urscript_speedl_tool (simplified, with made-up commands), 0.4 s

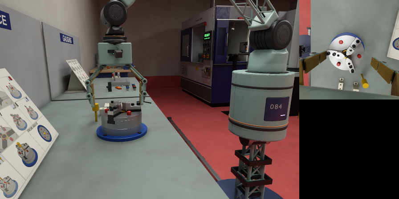R -129 199 780, 0 100 0, -99 0 -16, 176. Camera 307, 0 22 98, 100 1 0

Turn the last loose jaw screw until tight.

speedl(in_tool([0.028, 0.019, -0.001, 0.00, 0.00, 0.00]), a=5)
rq_move(0)
